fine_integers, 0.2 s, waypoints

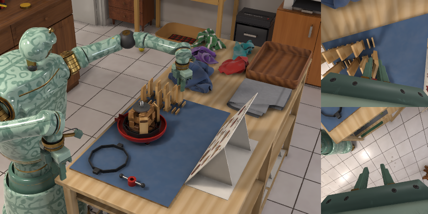R 536 -370 293, 0 1 -100, 95 -30 0, 34. L 570 525 139, -1 1 -100, 89 -46 -2, 13. Base. Camera 1311 -1154 1297, -37 73 -57, 89 46 1
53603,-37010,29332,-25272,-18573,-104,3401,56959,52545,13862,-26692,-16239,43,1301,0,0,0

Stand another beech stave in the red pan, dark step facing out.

53616,-37058,29320,-25271,-18571,-114,3401,57552,48591,14697,-29388,-10588,134,36,3,-10,2
